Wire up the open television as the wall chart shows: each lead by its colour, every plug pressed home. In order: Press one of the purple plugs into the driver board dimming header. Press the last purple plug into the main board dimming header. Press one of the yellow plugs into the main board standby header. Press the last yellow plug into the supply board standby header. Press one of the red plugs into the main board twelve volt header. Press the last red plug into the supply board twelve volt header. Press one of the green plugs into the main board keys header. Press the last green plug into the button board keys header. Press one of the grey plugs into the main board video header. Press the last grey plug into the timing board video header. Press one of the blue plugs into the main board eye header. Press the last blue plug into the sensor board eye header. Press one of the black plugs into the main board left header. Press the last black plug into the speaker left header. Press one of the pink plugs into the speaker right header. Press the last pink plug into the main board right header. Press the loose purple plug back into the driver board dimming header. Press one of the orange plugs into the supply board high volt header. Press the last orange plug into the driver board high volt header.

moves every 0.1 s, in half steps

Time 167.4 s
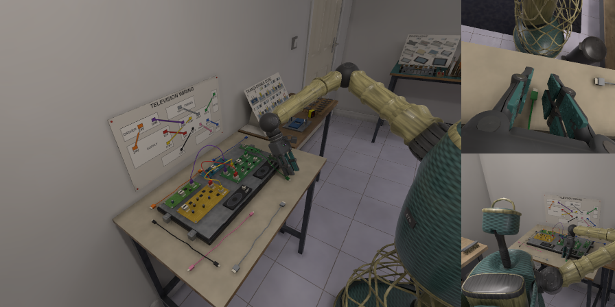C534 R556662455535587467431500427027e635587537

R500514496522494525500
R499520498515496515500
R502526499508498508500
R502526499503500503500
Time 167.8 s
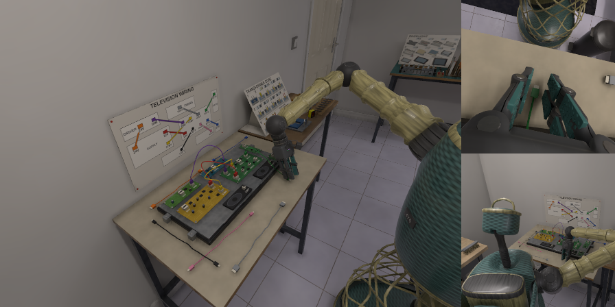C534 R556666455527593476433500426027e636586537

R500522500
R499512498
hold
hold
R501498497
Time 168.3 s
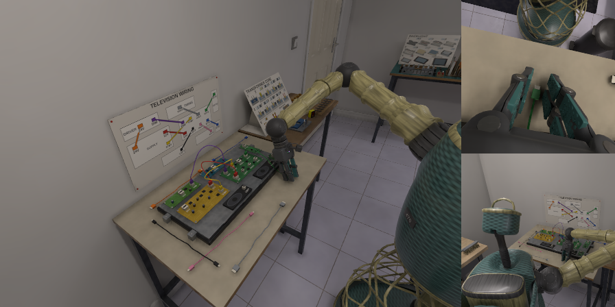C534 R556669455527593476433500426027e635587537

R500498496500500500483
hold
hold
hold
R500498500
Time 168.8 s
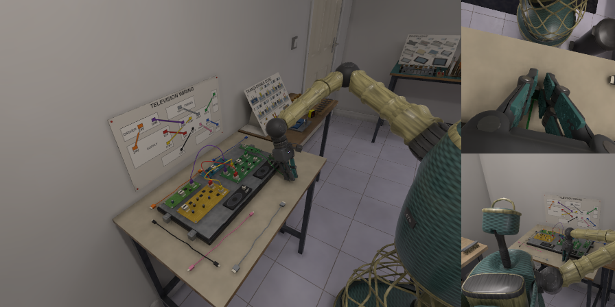C534 R556669455527593476433500426013e635586537

R499486503501500502500
R494466507502500504490
R483438521505500507500
R469416538511498510500
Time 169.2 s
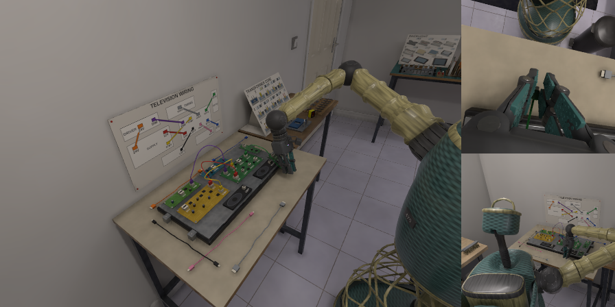C534 R553659458523595479433499426013e638585537

R453404556515496515500
R440400572520496520500
R429410588520498522500
R426428594520498520500
